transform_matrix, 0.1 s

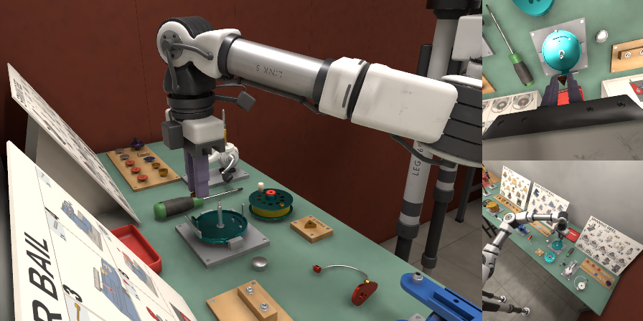R 711 -311 108, -1 0 -100, 27 96 0, 18. Base. Camera 1056 113 377, -67 -64 -38, -68 73 -2
matrix: -0.964 0.267 -0.009 0.711 0.267 0.964 -0.001 -0.311 0.009 -0.004 -1.000 0.108; gripper: 0.018
base: 0.000 0.000 0.000

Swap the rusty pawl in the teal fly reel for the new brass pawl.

matrix: -0.964 0.267 0.001 0.759 0.267 0.964 -0.003 -0.329 -0.002 -0.003 -1.000 0.107; gripper: 0.010
